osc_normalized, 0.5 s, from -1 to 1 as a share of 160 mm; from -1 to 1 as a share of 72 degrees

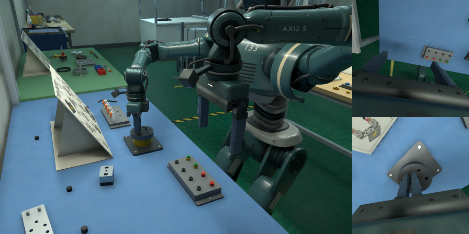R 466 -132 72, 0 -1 -100, -50 -87 0, 7. L 441 370 290, 0 0 -100, 0 -100 0, 110. Base. Camera 731 790 556, -38 -82 -42, -91 42 1

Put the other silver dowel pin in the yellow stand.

[-0.001, -0.001, 0.006, 0.005, -0.003, 0.000, 0.60, 0.000, 0.000, 0.000, 0.000, 0.000, 0.000, -1.00, 0.000, 0.000, 0.000]
